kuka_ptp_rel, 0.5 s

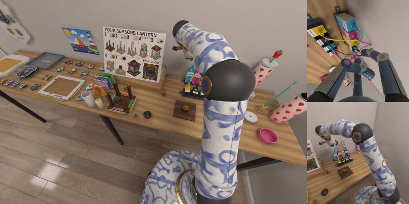R joints -23 27 0 73 -42 61 78, 669 95 256, 56 -40 -73, 53 -50 69, 26, tips 0 29 102, 15 8 146, -15 8 146. Torso joints 412. Base. Camera 12 171 629, 59 16 -79, 27 -96 0

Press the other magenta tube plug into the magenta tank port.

PTP_REL {A1 -0.96, A2 -6.38, A3 0.43, A4 7.77, A5 1.02, A6 0.51, A7 1.15}
